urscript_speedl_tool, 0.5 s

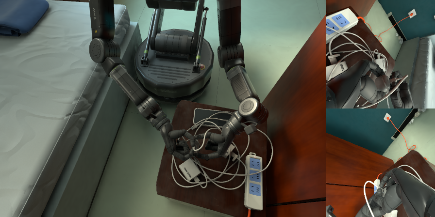R 62 625 196, 96 -5 -27, -23 40 -89, 0, tips 20 37 106, 19 56 109, 6 45 63, -10 43 56, -22 42 51. L 67 657 210, -97 23 3, -14 -69 71, 36, tips 2 -17 123, 26 -65 126, 6 -71 127, -10 -43 56, -22 -42 51. Camera 1147, -7 87 49, 100 8 0

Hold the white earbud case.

speedl(in_tool([-0.002, -0.003, 0.005, 0.00, 0.00, 0.00]), a=5) # right
rq_move(255) # right
set_thumb([0.000, 0.000, 0.000]) # right
set_index([0.000, 0.000, 0.000]) # right
set_middle([0.000, 0.000, 0.000]) # right
set_ring([0.000, 0.000, 0.000]) # right
set_little([0.000, 0.000, 0.000]) # right
speedl(in_tool([0.002, -0.001, -0.007, -0.03, -0.28, 0.01]), a=5) # left
rq_move(200) # left
set_thumb([0.000, 0.000, 0.000]) # left
set_index([0.000, 0.000, 0.000]) # left
set_middle([0.000, 0.000, 0.000]) # left
set_ring([0.000, 0.000, 0.000]) # left
set_little([0.000, 0.000, 0.000]) # left
